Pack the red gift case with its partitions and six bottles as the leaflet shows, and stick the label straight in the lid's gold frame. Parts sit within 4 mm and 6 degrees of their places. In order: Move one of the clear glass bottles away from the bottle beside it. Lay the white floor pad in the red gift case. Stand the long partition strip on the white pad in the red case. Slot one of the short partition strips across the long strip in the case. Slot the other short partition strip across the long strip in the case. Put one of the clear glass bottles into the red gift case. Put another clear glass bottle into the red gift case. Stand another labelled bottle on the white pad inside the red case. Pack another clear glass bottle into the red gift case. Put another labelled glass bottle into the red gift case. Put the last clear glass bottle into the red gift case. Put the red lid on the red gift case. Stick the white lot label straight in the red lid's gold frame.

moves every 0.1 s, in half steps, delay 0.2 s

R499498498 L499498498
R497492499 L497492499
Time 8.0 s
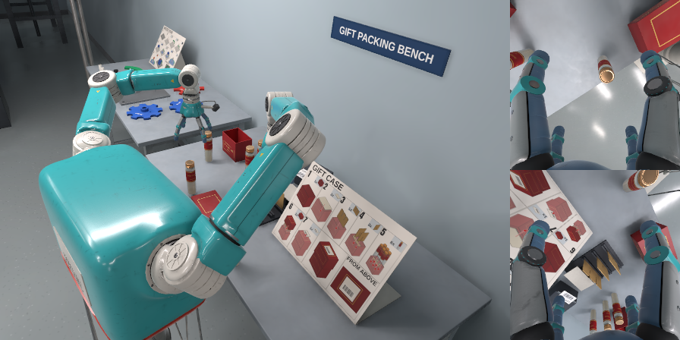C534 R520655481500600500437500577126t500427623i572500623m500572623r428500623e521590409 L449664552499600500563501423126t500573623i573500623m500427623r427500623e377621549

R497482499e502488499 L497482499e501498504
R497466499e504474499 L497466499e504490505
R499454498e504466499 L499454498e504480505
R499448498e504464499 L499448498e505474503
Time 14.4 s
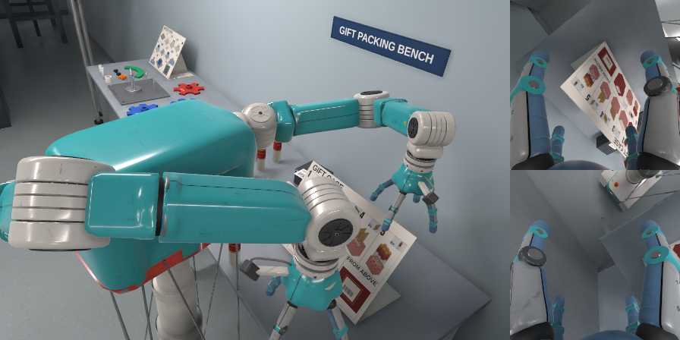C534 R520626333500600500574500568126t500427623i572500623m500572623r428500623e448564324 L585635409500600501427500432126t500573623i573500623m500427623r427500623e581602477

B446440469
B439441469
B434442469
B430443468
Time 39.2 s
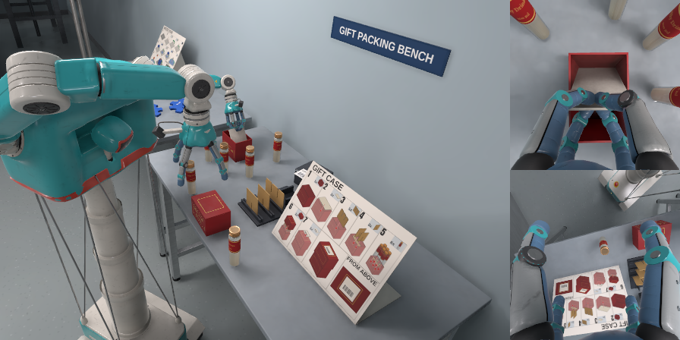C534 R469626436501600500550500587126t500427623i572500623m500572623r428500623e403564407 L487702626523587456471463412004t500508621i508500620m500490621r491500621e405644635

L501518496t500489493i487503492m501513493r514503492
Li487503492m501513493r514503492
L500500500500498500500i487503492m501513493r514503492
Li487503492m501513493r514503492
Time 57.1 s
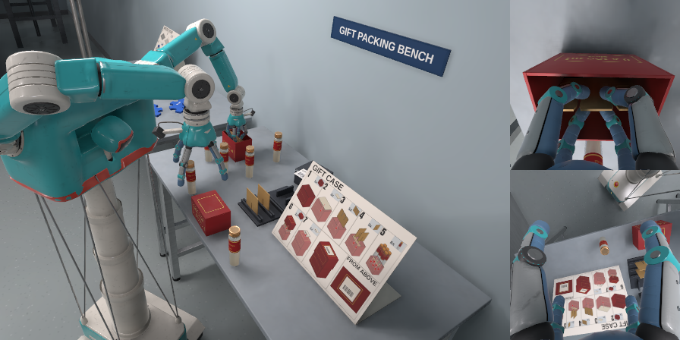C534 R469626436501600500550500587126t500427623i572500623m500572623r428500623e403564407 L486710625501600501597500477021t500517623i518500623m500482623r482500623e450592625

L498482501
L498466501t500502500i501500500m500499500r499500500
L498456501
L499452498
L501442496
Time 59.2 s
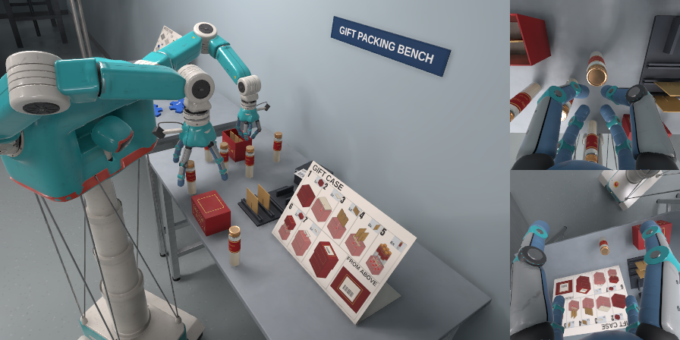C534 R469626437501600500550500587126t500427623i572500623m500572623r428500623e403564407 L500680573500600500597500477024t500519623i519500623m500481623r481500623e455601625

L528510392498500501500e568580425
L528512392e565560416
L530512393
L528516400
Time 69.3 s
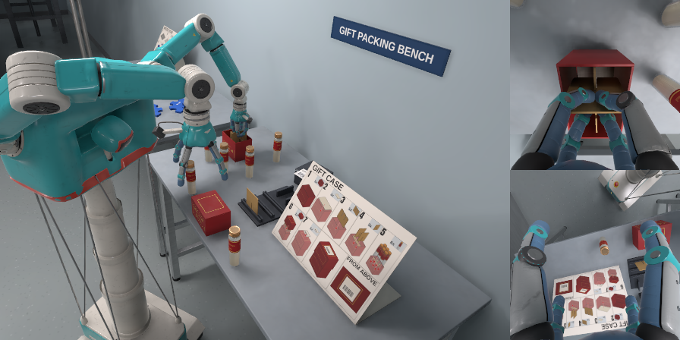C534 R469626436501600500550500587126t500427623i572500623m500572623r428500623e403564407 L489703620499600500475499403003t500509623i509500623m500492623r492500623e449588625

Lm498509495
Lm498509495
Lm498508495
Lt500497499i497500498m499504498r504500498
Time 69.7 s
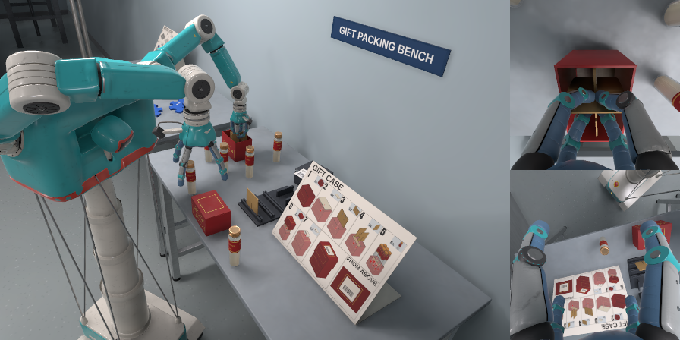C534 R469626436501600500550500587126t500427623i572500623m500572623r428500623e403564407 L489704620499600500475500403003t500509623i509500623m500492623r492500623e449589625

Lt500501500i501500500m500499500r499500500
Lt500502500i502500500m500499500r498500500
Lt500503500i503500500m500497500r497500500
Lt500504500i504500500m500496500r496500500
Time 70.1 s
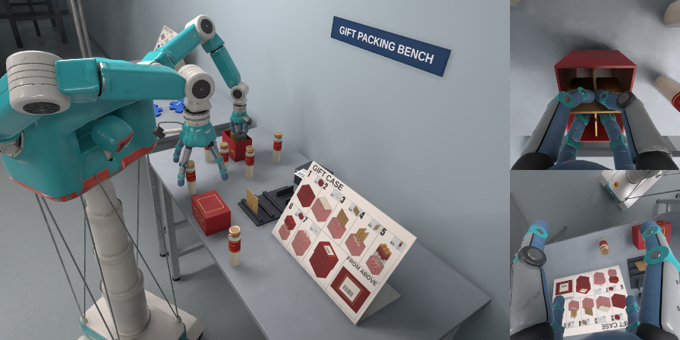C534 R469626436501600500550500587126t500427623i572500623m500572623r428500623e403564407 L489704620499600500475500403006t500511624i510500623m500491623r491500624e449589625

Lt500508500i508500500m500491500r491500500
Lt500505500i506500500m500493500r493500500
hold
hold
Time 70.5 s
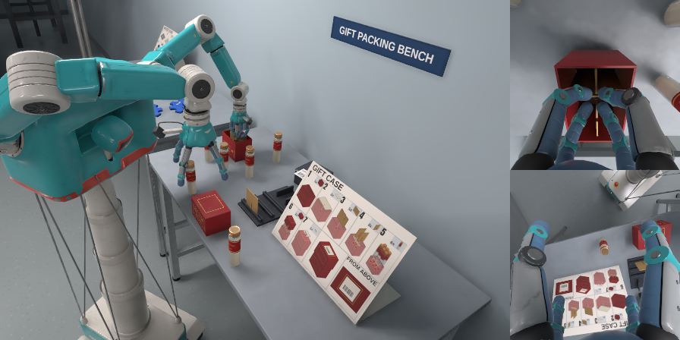C534 R469626436501600500550500587126t500427623i572500623m500572623r428500623e403564407 L489704620499600500475500403018t500516623i515500623m500485623r486500623e449589625

hold
hold
L498480501t500501500i501500500m500499500r499500500
L497460499
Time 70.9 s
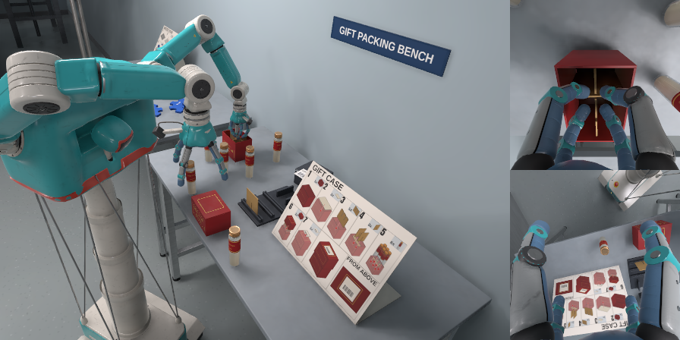C534 R469626436501600500550500587126t500427623i572500623m500572623r428500623e403564407 L489704620499600500475500403022t500518624i518500623m500482623r482500624e449589625

L500444494500496500500
L501434485500488500500
L504434467500480500500
L505442446500474500500
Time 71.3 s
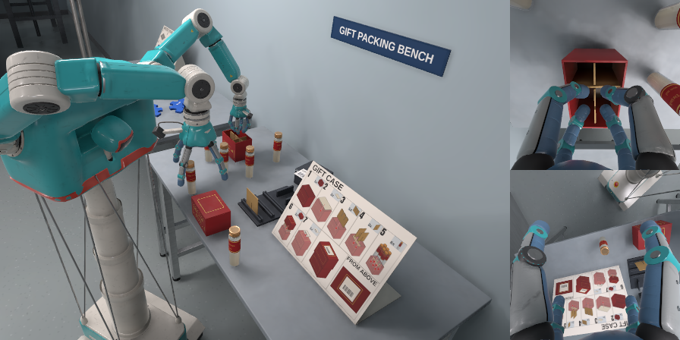C534 R469626436500600500550500587126t500427623i572500623m500572623r428500623e403564407 L489693618499600500479500402024t500518624i519500623m500481623r482500624e446581623

L511458423500468500500
L513472405498462501500
L514482394498458501500
L513486393500456500500
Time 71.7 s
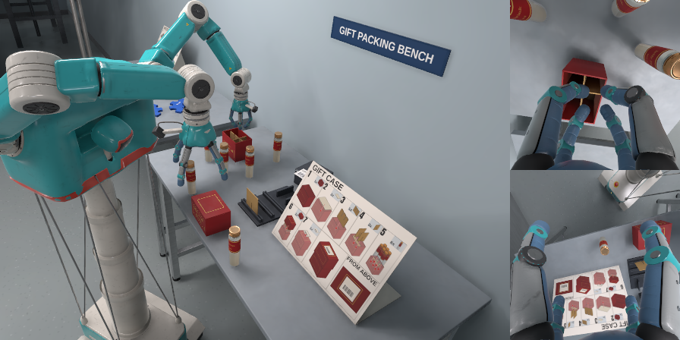C534 R469626436501600500550500587126t500427623i572500623m500572623r428500623e403564407 L491684605499600500499500400024t500518624i519500623m500481623r482500624e444576621

L515486392500456500500
L515486392500456500500
L515486390500454500500
L515486390497454499500e556590490
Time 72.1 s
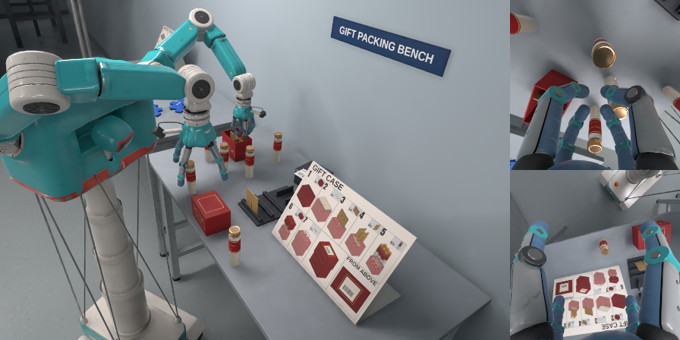C534 R469626436501600500550500587126t500427623i572500623m500572623r428500623e403564407 L494681581499600500531500405024t500519624i519500623m500481623r482500624e450584622

L515486392497456499500e561584476
L516486389500456500500
L515486392500456500500
L515486390500454500500
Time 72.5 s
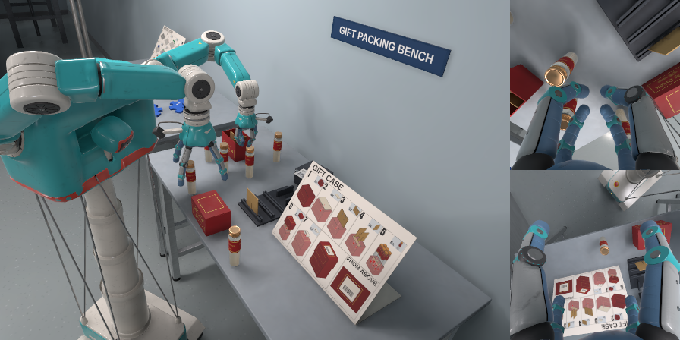C534 R469626436501600500550500587126t500427623i572500623m500572623r428500623e403564407 L498678554500600500563500422024t500519624i519500623m500481623r482500624e466607617

L515490396500456500500
L513498403500460500500
L511512417500464500500
L510526427499466498500
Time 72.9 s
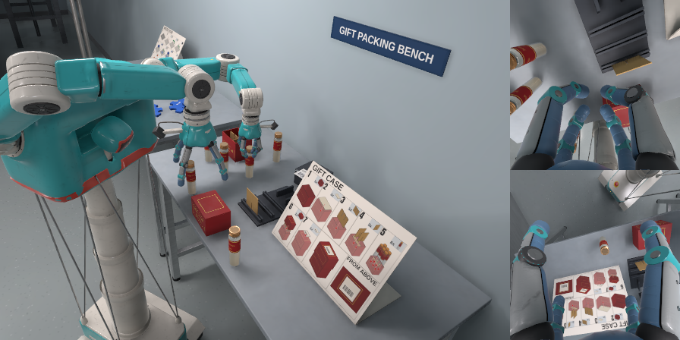C534 R469626436501600500550500587126t500427623i572500623m500572623r428500623e403564407 L501676531500600500585501447024t500519624i519500623m500481623r482500624e479621601

L509542442499472498500
L505556456500476500500
L503564472498480501500
L501564483497486499500
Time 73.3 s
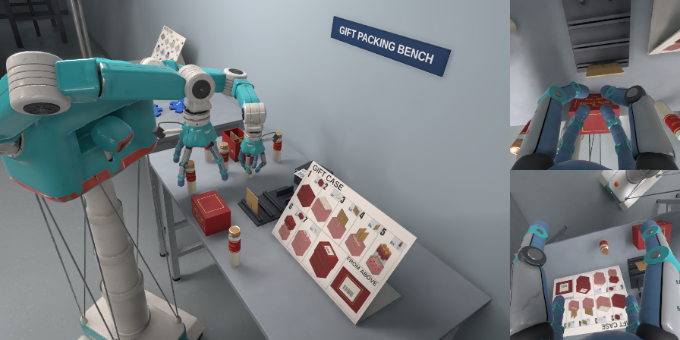C534 R469626436501600500550500587126t500427623i572500623m500572623r428500623e403564407 L503684518500600501594500465024t500519624i519500623m500481623r482500624e484628590

L499552492499492498500
L499536498499496498500
L498518501
L498504501500498500500
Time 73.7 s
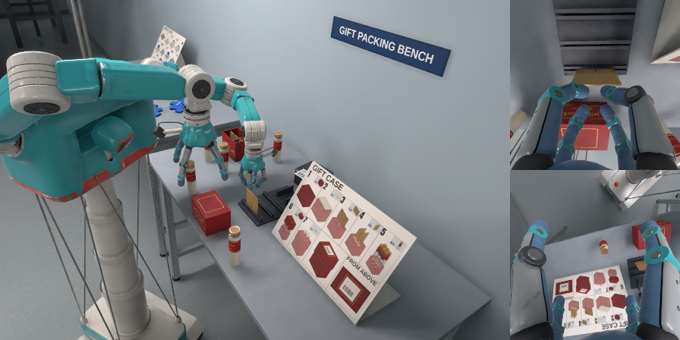C534 R469626436500600500550500587126t500427623i572500623m500572623r428500623e403564407 L503696515500600500596500474024t500519624i519500623m500481623r482500624e484636585

hold
hold
L498512501
L499528503
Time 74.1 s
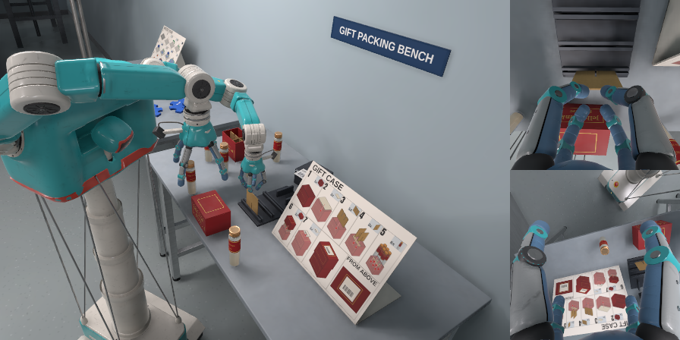C534 R469626436500600500550500587126t500427623i572500623m500572623r428500623e403564407 L503698515500600500597500475024t500519624i519500623m500481623r482500624e483638585

L499536503
L501538502
L501534502
L499528503
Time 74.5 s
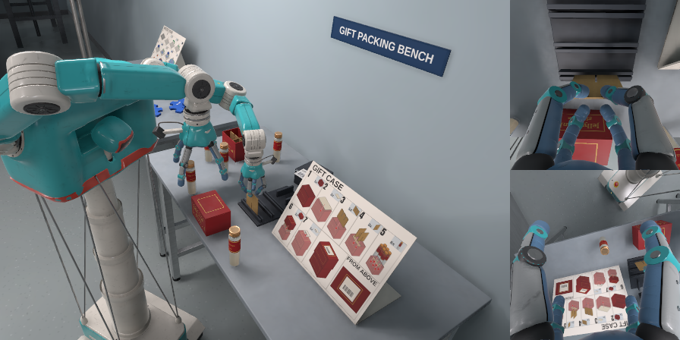C534 R469626436500600500550500587126t500427623i572500623m500572623r428500623e403564407 L503705515500600500597500475024t500519624i519500623m500481623r482500624e482640584

L498514501
L498502501
hold
Lt500495500i495500500m500505500r505500500
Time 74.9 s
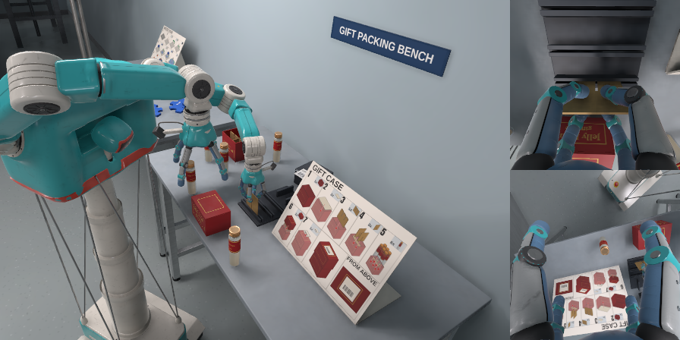C534 R469626436500600500550500587126t500427623i572500623m500572623r428500623e403564407 L503710515500600500597500475024t500519624i519500623m500481623r482500624e481643583

Lt500494500r506500500
Lt500494500i494500500m500506500r506500500
Lt500494500i494500500m500506500r507500500
Lt500494500i494500500m500506500r507500500
Lt500494499i494500499m500506499r507500499
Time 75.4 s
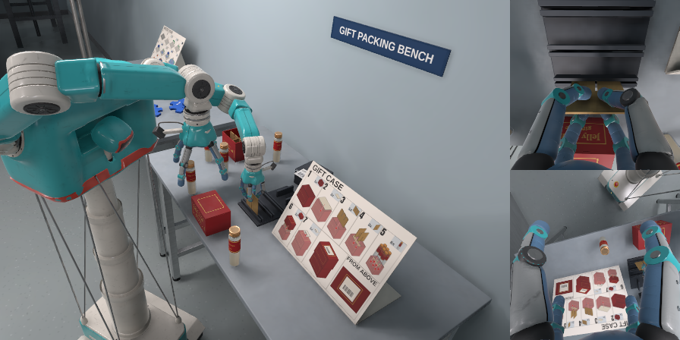C534 R469626436500600500550500587126t500427623i572500623m500572623r428500623e403564407 L503710515500600500597500475013t500512624i514500624m500486624r487500624e481643583

Lt500499499i494500499m500506499r502500499
Lt500498499i498500499m500503499r504500498
Lt500494497i493500496m500507496r509500495
Lt500492496i491500495m500509495r512500494
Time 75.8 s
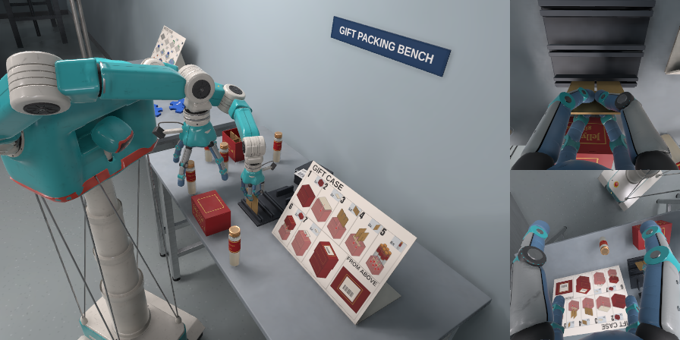C534 R469626436500600500550500587126t500427623i572500623m500572623r428500623e403564407 L503710515500600500597500475005t500509624i509500624m500491624r490500624e481643583

Lm500509495
hold
hold
L498482501
L498464501
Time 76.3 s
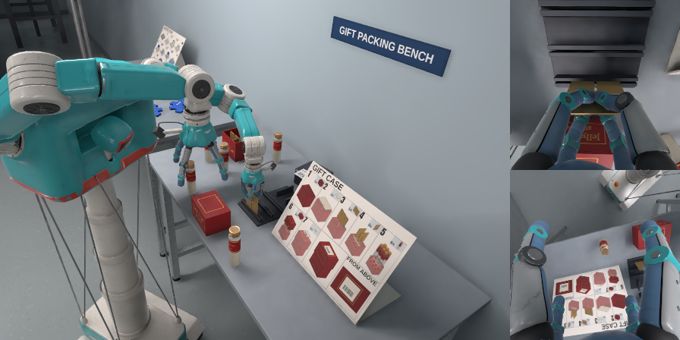C534 R469626436500600500550500587126t500427623i572500623m500572623r428500623e403564407 L503710515500600500597500475003t500508623i509500623m500492623r492500624e481643583

L498456501500502500500
L498454501
L499446503500498500500
L497436505500494500500
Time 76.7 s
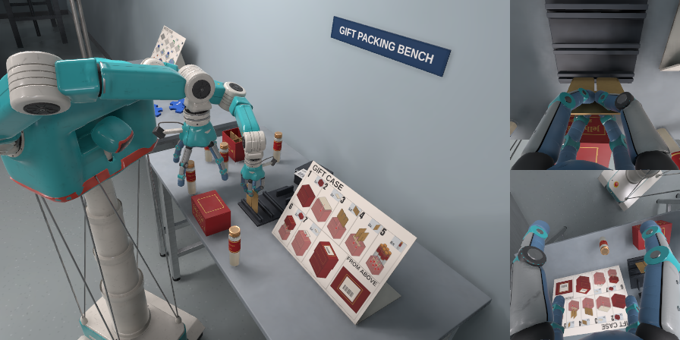C534 R469626436500600500550500587126t500427623i572500623m500572623r428500623e403564407 L503703515500600500597500474003t500508623i509500623m500492623r492500624e483639585

L495426510500490500500
L495416518500486500500
L492420532500482500500
L490426545500478500500
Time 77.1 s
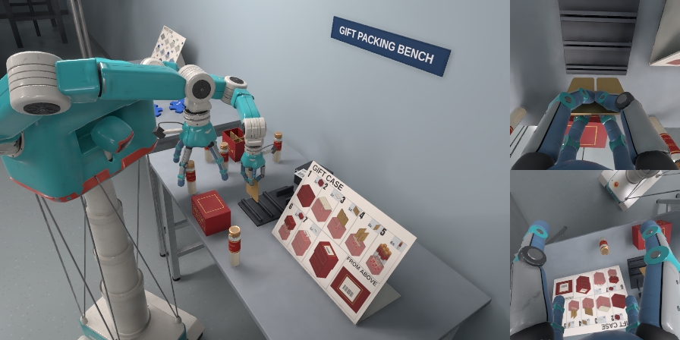C534 R469626436500600500550500587126t500427623i572500623m500572623r428500623e403564407 L503689516500600500598500480003t500508623i509500623m500492623r492500624e484632588

L486436561500474500500
L484446573500472500500
L481460584501468502500
L479468595501464502500
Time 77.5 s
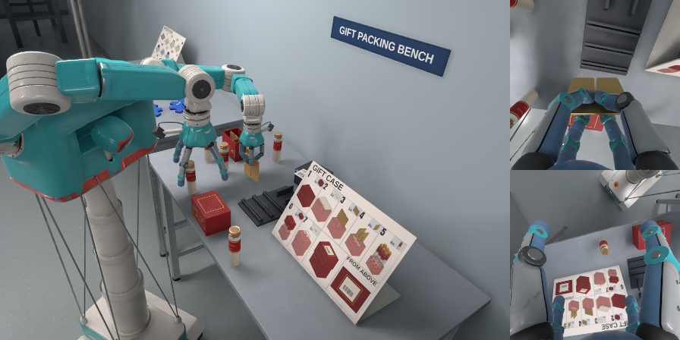C534 R469626436500600500550500587126t500427623i572500623m500572623r428500623e403564407 L501674528501600500600499497003t500508623i508500623m500492623r492500624e480622600

L477476604500462500500
L477482609500462500500
L477482611500462500500i492501496r510501495
L477482609500462500500i492501496r510501495
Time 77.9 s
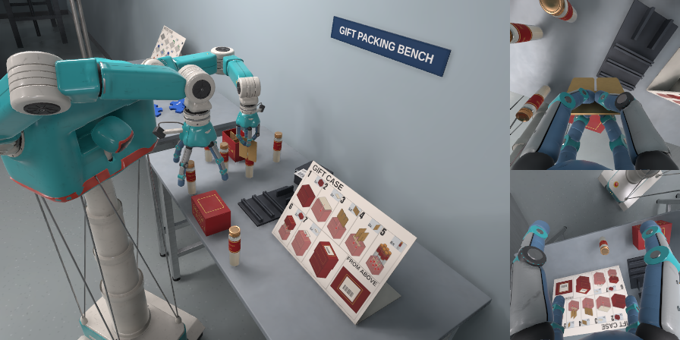C534 R469626436500600500550500587126t500427623i572500623m500572623r428500623e403564407 L497668549500600500597500525003t500508623i508500623m500492623r492500624e465606618

L477482611500460500500i492501496r510501495
L479482610500460500500i492501496r510501495e416372487
L479482610500462500500i492501496r510501495
L480482612500460500500i492501496r510501495
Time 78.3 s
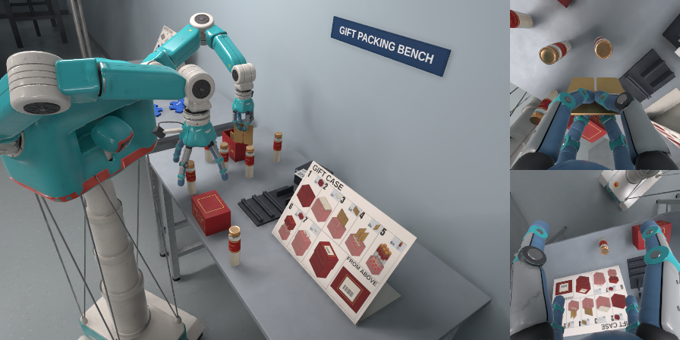C534 R469626436500600500550500587126t500427623i572500623m500572623r428500623e403564407 L493665574500600500585500553003t500508623i508500623m500492623r492500624e446577621

L478482614502460499500i492501496r510501495
L479482610502462499500i492501496r510501495
L478488606500462500500i492501496r510501495
L480496601500462500500i492501496r510501495
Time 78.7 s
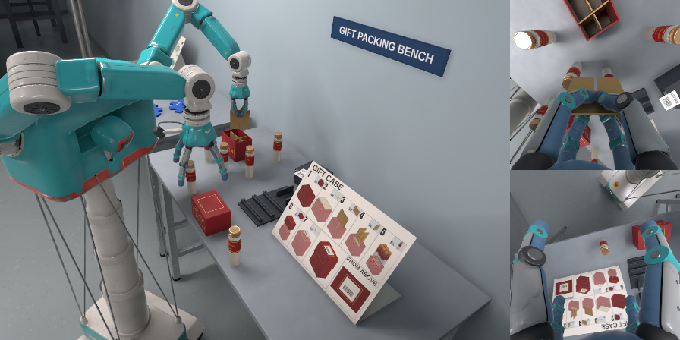C534 R469626436500600500550500587126t500427623i572500623m500572623r428500623e403564407 L489662595500600500568500573003t500508623i508500623m500492623r492500624e435565617

L484508592500466500500i492501496r510501495
L485522576500470500500i492502496r510502495
L486540561501474502500i492502496r510502495
L490556547501478502500i492502496r510502495
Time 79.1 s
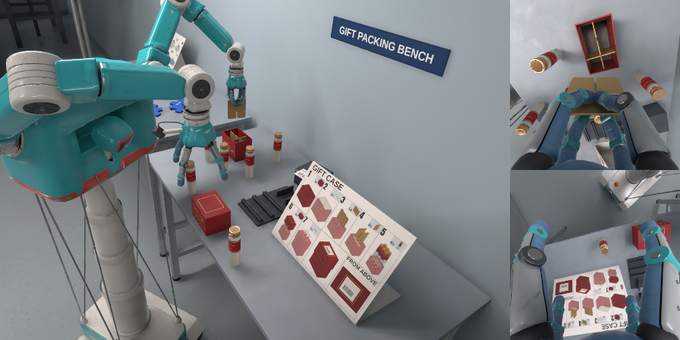C534 R469626436500600500550500587126t500427623i572500623m500572623r428500623e403564407 L486662617501600500545500589003t500508623i508500623m500492623r492500624e429562617

L494564533502482499500i492502496r510502495
L496564520502486499500i492502496r510502495
L497552509500492500500i492502496r510502495
L499538504500496500500i492502496r510502495
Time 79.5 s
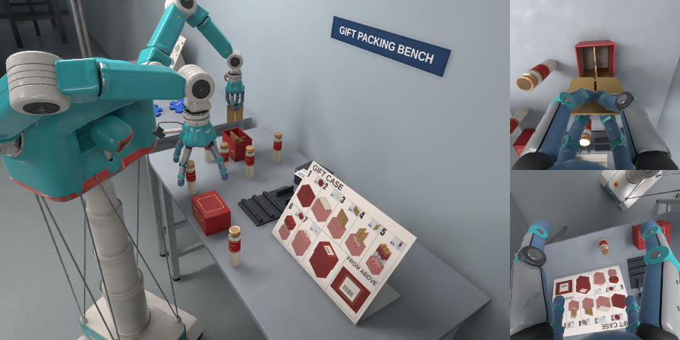C534 R469626437501600500550500587126t500427623i572500623m500572623r428500623e403564407 L484676628500600500528500596003t500508623i508500623m500492623r492500624e436569620

L498520501i492502496r510502495
Li492502496r510502495
Li492502496r510502495
Li492502496r510502495
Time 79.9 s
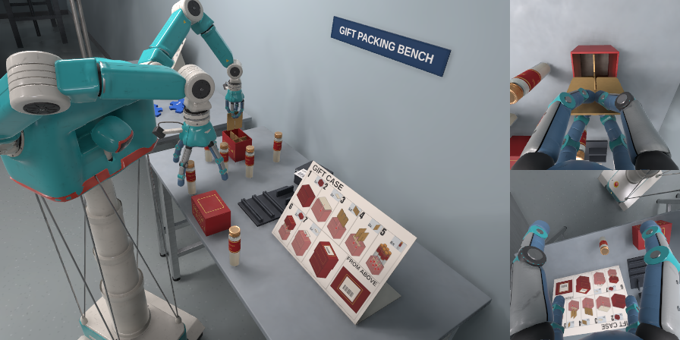C534 R469626436501600500550500587126t500427623i572500623m500572623r428500623e403564407 L484683629500600500525500597003t500508623i508500623m500492623r492500624e439572621

L498498501499498498500i492502496r510502495
L498504501497496497500i492502496r510502495
L498508501497492497500i492502496r510502495
L498512501495492497500i492502496r510502495
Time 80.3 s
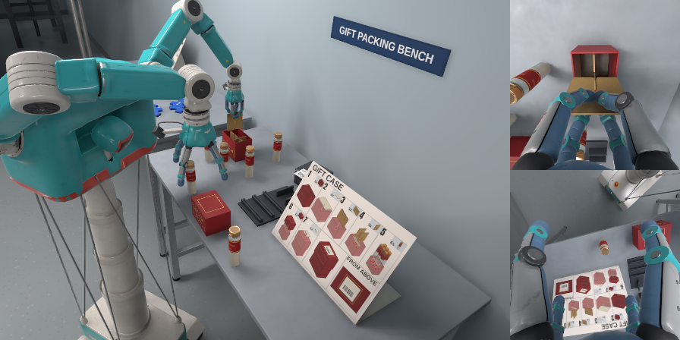C534 R469626436501600500550500587126t500427623i572500623m500572623r428500623e403564407 L483683629501600500524500597003t500508623i508500623m500492623r492500624e439572621

L496512501495492497500i492502496m499508496r510502495
L498514501497494497500i492502496m499508496r510502495
L498514501i492502496m499508496r510502495
L498516501i492502496m499508496r510502495
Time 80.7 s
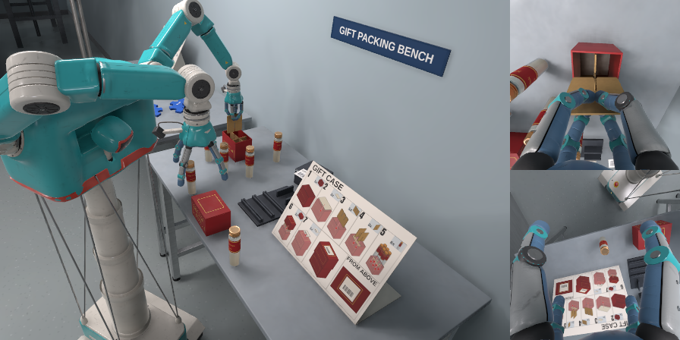C534 R469626436501600500550500587126t500427623i572500623m500572623r428500623e403564407 L483686629502600497519503598003t500508623i508500623m500492623r492500624e439573622

L500516500i492502496m499508496r510502495
L500518500i492502496m499508496r510502495
L498518501i492502496m499508496r510502495
L496512501i492502496m499508496r510502495
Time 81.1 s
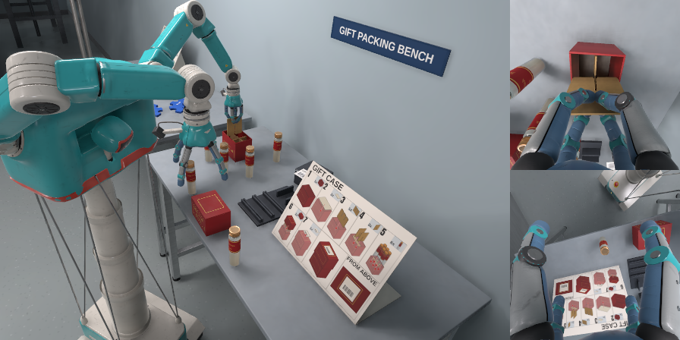C534 R469626436501600500550500587126t500427623i572500623m500572623r428500623e403564407 L483690629503600496518503598003t500508623i508500623m500491623r492500624e441577623

Li492502496m499508496r510502495
Li492502496m499508496r510502495
L500496500i492502496m499508496r510502495
L500498500i492502496m499508496r510502495
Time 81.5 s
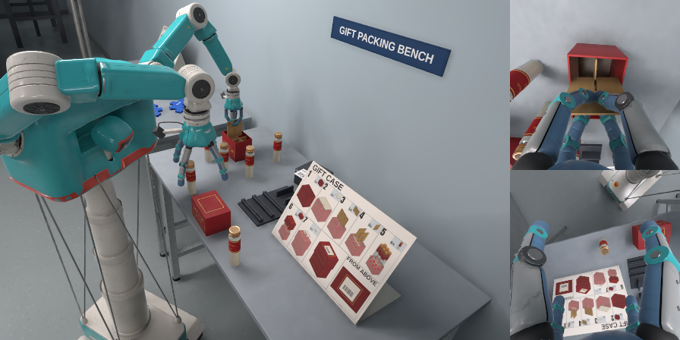C534 R469626436501600500550500587126t500427623i572500623m500572623r428500623e403564407 L483693629503600496518503598003t500508623i508500623m500491623r492500624e442578623

L500512500501504502500i492502496m499508496r510502495
L500526500503508501500i492502496m499508496r510502495
L502530499503508501500i492502496m499508496r510502495
L502526499503506501500i492502496m499508496r510502495
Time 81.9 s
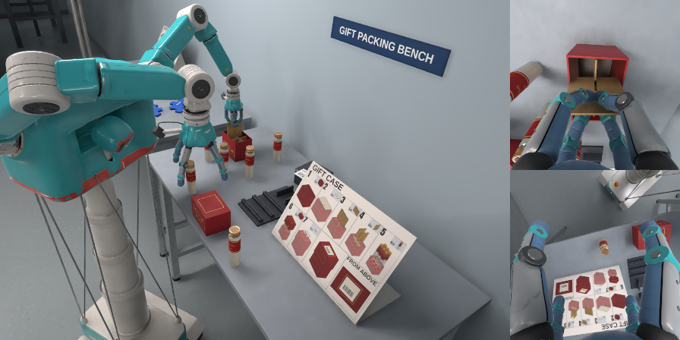C534 R469626436501600500550500587126t500427623i572500623m500572623r428500623e403564407 L483695629502600497520503598003t500508623i508500623m500491623r492500624e443579623

L500522500i492502496m499508496r510502495
L498518501i492502496m499508496r510502495
L498518501i492502496m499508496r510502495
L498514501i492502496m499508496r510502495
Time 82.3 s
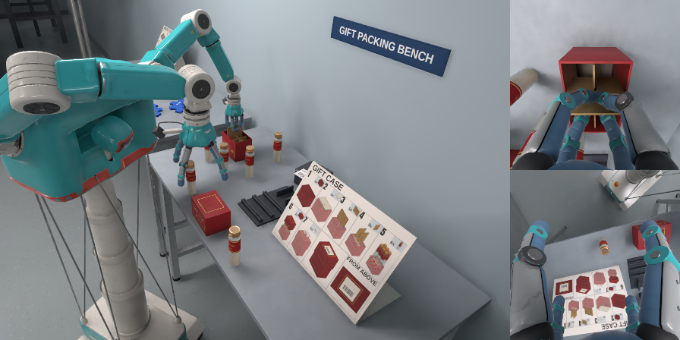C534 R469626436501600500550500587126t500427623i572500623m500572623r428500623e403564407 L483701628502600498524502597003t500508623i508500623m500491623r492500624e446584624

L498508501i492502496m499508496r510502495
Li492502496m499508496r510502495
Li492502496m499508496r510502495
Li492502496m499508496r510502495
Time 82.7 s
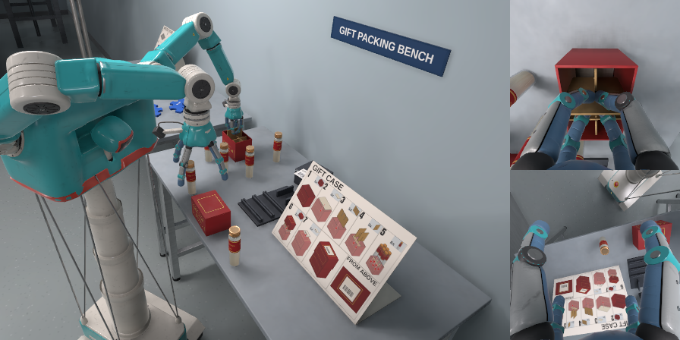C534 R469626436501600500550500587126t500427623i572500623m500572623r428500623e403564407 L483704629502600498524502597003t500508623i508500623m500491623r492500624e447586625

Lt500495498i494502497m499506497r508502496
Lt500498499i498501499m500502499r503501499
Lt500501500i501500500m500499500r499500500
Lt500502500i502500500m500498500r498500500
Lt500503500i503500500m500497500r497500500
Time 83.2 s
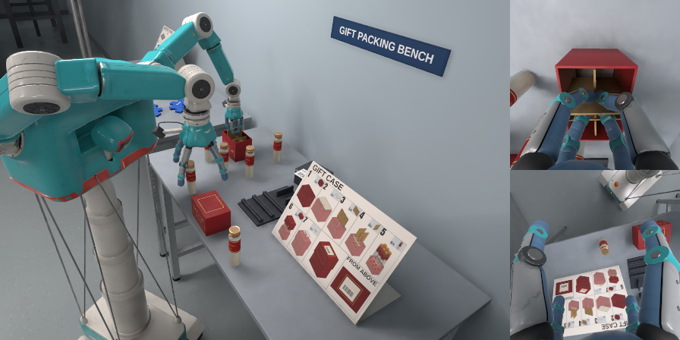C534 R469626436501600500550500587126t500427623i572500623m500572623r428500623e403564407 L483704629502600498524501597004t500509624i509500623m500491624r491500624e447586625

Lt500504500i504500500m500496500r496500500
Lt500508500i509500500m500492500r491500499
Li506500500m500494500r493500499
Lt500504499
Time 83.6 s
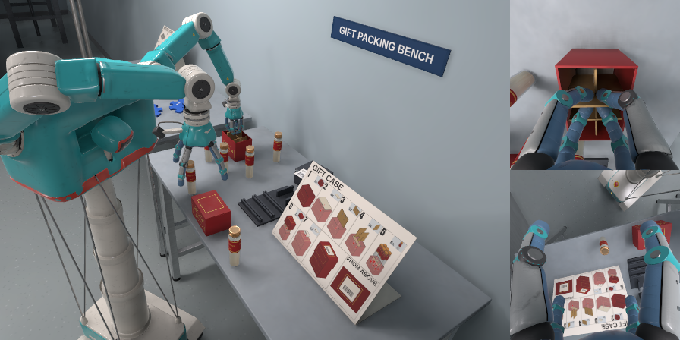C534 R469626436501600500550500587126t500427623i572500623m500572623r428500623e403564407 L483704629502600498524501597014t500514624i514500623m500486623r486500624e447586625

Lr498500500
hold
hold
L498480501t500504501i504500500m500496500r496500500
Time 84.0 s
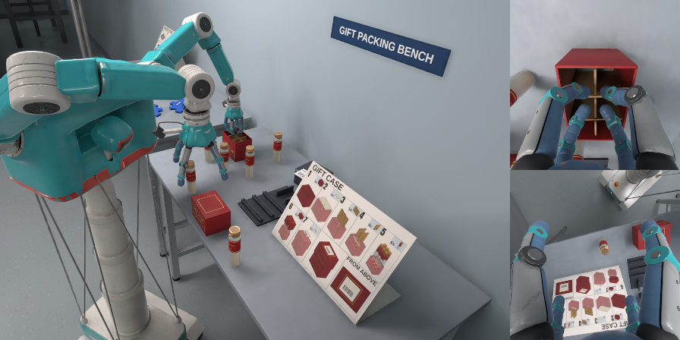C534 R469626436501600500550500587126t500427623i572500623m500572623r428500623e403564407 L483704629502600498524501597022t500518623i518500623m500482624r482500623e447586625

L499462498500502500500t500512501i513500500m500487500r488500500
L503452491t500514500i514500500m500486500r486500500
L507450477i511500500
L516452453e485476494
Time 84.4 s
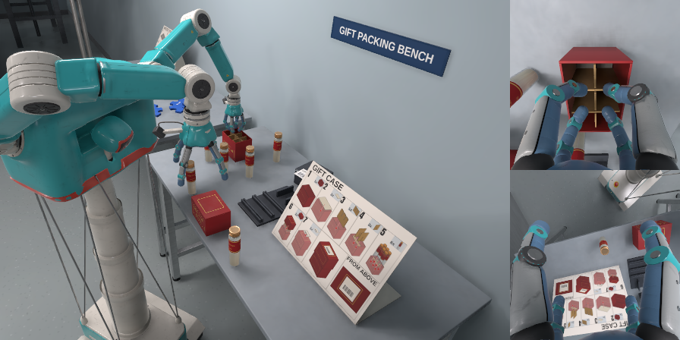C534 R469626436500600500550500587126t500427623i572500623m500572623r428500623e403564407 L483699628502600498525501597036t500525624i524500623m500476624r476500623e446583624

L525456429501500502500
L533458414
L535458407501502502500
L534458405
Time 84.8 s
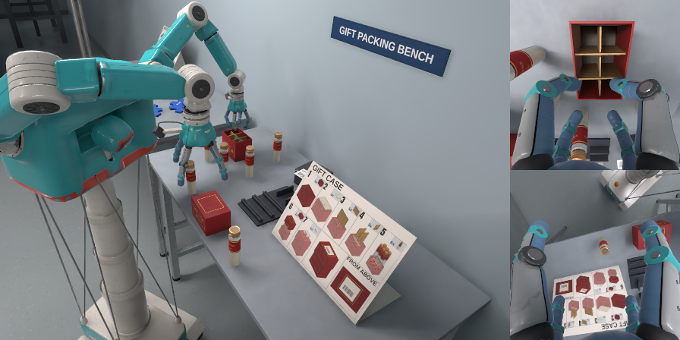C534 R469626436501600500550500587126t500427623i572500623m500572623r428500623e403564407 L489688614501600499525501597051t500533623i532500623m500468624r467500623e443577622

L534460405
L534460405500500500500
L533462409
L530478423500502500500
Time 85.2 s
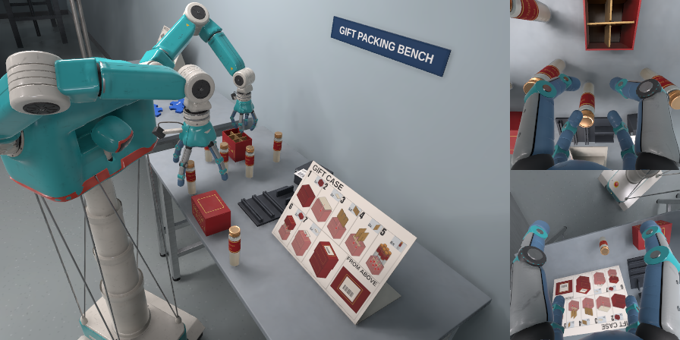C534 R469626436501600500550500587126t500427623i572500623m500572623r428500623e403564407 L496679592501600499525500597051t500533623i532500623m500468624r467500623e447580622

L524496439
L515518457
L508534474500500500500
L504536488
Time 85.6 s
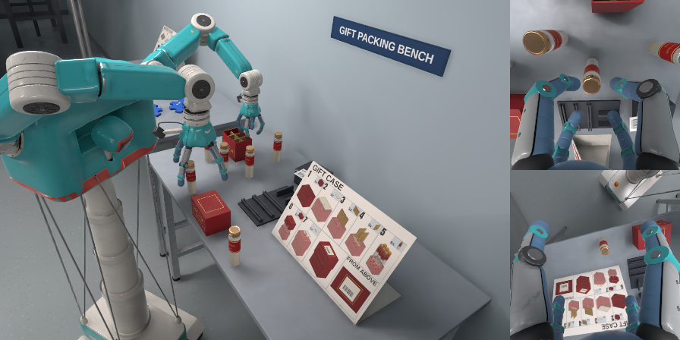C534 R469626436501600500550500587126t500427623i572500623m500572623r428500623e403564407 L501677579501600500526500596051t500533623i532500623m500468624r467500623e452588623

L501530496
L497516499
L498504501
L498498501
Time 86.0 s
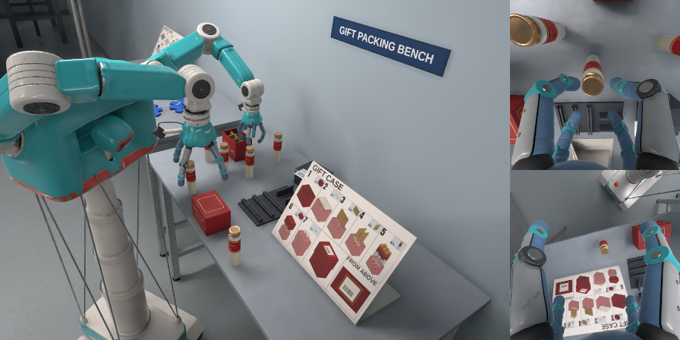C534 R469626436501600500550500587126t500427623i572500623m500572623r428500623e403564407 L502684576500600500526500596051t500533623i532500623m500468624r467500623e457596623

hold
L498500501
L494516500501500502500
L489532499
L492540501
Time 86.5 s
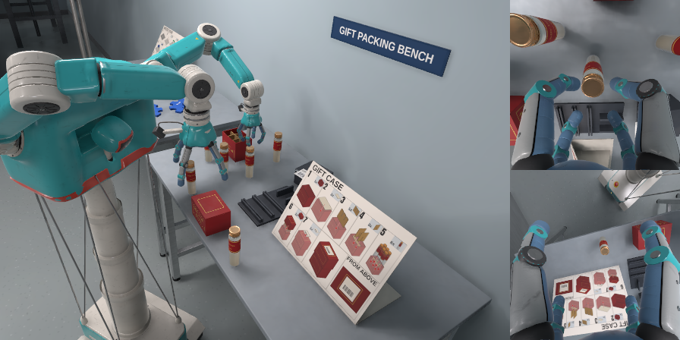C534 R469626436501600500550500587126t500427623i572500623m500572623r428500623e403564407 L502686576500600500526500596051t500533623i532500623m500468624r467500623e457598623

L496538499
L498522501
hold
hold
